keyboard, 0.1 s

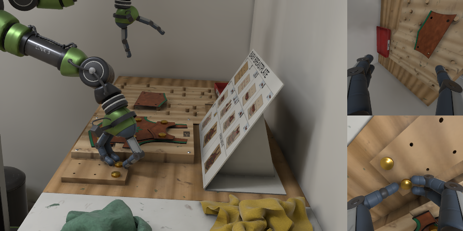R -115 466 922, 0 100 0, -83 0 56, 23, tips 0 -21 129, 12 19 131, -12 20 130. L -97 257 1527, 58 81 11, -79 59 -15, 126, tips 0 75 145, 12 -74 147, -12 -74 147. Base. Camera 453, 1 33 94, 100 -4 0

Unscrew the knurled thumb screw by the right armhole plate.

R> r5 e7
